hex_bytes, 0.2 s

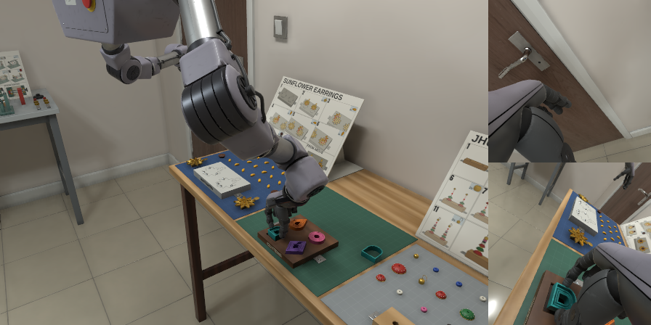R 74 579 787, 0 100 -1, -37 1 93, 16, tips 15 25 125, 23 70 125, 5 43 69, -11 41 62, -27 38 56. L -209 455 1645, 0 100 0, -67 0 -74, 96, tips 15 12 123, 26 -105 124, 5 -106 125, -16 -106 122, -40 -102 103. Base. Camera 614, -1 44 90, 100 3 0

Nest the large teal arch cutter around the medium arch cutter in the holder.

7FC8078208028017D9FB9800800800800800800800800800800800800800800800800800800800800800000800800800800800800800800800800800800800800800800800800
